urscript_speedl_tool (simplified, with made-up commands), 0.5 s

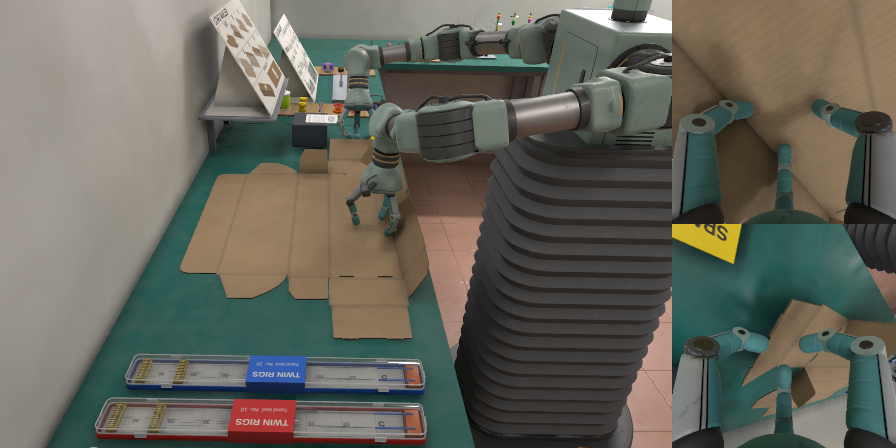R 79 586 1523, 0 90 -44, 1 -44 -90, 37, tips 0 -27 133, 23 13 133, -23 13 133. L 105 617 1075, -9 100 -1, -100 -9 -2, 71, tips 0 43 145, 37 -26 145, -37 -20 145. Base. Camera 1436, 1 50 86, 100 -2 0

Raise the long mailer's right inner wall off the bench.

right: speedl(in_tool([0.000, 0.101, -0.004, 0.10, 0.00, 0.01]), a=5)
right: rq_move(194)
right: set_thumb([0.000, -0.002, 0.001])
right: set_index([0.000, 0.000, 0.000])
right: set_middle([0.000, 0.000, 0.000])
left: speedl(in_tool([0.000, 0.000, 0.000, 0.00, 0.00, 0.00]), a=5)
left: rq_move(122)
left: set_thumb([0.000, 0.000, 0.000])
left: set_index([0.002, 0.011, 0.000])
left: set_middle([0.000, -0.003, -0.001])
set_base([0.000, 0.000, 0.000])
